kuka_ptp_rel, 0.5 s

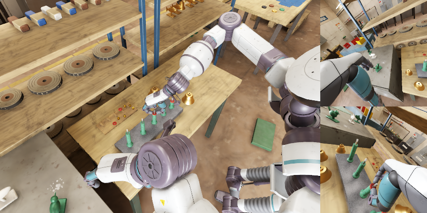R joints 127 46 -111 121 -128 58 -108, 684 -85 119, 0 0 -100, 96 29 0, 7, tips 24 37 134, 27 74 136, 9 55 79. L joints 107 75 -44 123 75 -102 54, 594 399 437, 0 -1 -100, -97 -24 0, 119, tips 21 14 152, 30 -130 154, 6 -130 154. Torso joints 436. Base. Camera 445 544 992, 20 -61 -77, -94 -34 3

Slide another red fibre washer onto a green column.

R: PTP_REL {A1 3.48, A2 -0.69, A3 2.17, A4 -1.72, A5 6.58, A6 1.24, A7 -3.76}
R: GRIP(20.5)
R: SET_thumb({thumb_x -0.1, thumb_y -7.2, thumb_z 0.1})
R: SET_index({index_x -1.0, index_y 11.2, index_z -1.0})
R: SET_middle({middle_x 0.0, middle_y -1.4, middle_z 12.4})
L: PTP_REL {A1 -0.14, A2 -0.04, A3 -0.10, A4 -0.12, A5 -0.12, A6 0.13, A7 -0.06}
